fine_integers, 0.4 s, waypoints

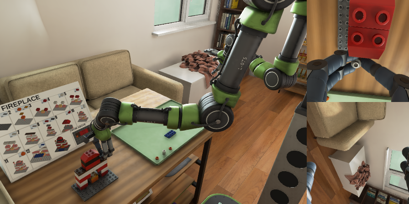R 537 -411 269, 84 -23 -50, 51 -4 86, 126, tips 0 -75 146, 12 74 147, -12 74 147. L 454 481 110, -5 1 -100, 100 1 -5, 3, tips 0 12 144, 12 -6 145, -12 -10 146. Base. Camera -146 858 751, 58 -64 -50, -72 -69 4
53748,-41086,26934,16704,14019,7175,12610,0,-7489,14557,1151,7371,14671,-1151,7371,14671,45377,48053,10998,-21768,-22029,401,300,0,1200,14408,1151,-636,14532,-1151,-984,14557,0,0,0

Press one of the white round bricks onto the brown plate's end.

53839,-41002,26930,16711,14027,7167,12610,0,-7483,14560,1151,7360,14675,-1152,7360,14675,45305,48023,10842,-21760,-22002,513,307,0,1294,14414,1151,-683,14542,-1152,-1046,14557,8,-8,0
